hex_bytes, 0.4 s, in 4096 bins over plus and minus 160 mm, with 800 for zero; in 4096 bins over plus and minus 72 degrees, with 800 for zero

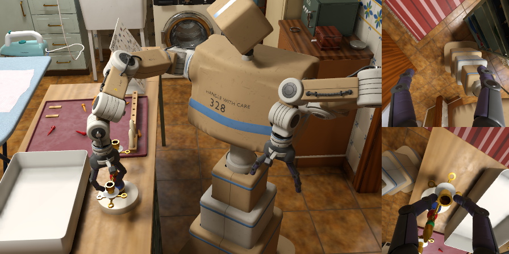R -275 910 954, 1 100 1, -90 1 -44, 31, tips 0 -24 146, 0 24 147. L 246 854 912, 0 100 0, -85 0 53, 126, tips 0 75 146, 0 -74 147. Base. Camera 1894, -1 58 81, 100 1 0

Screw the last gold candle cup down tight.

8008008008007FA6CAB7D8007F3801800800800800800800800800800000800800800800800800800800800
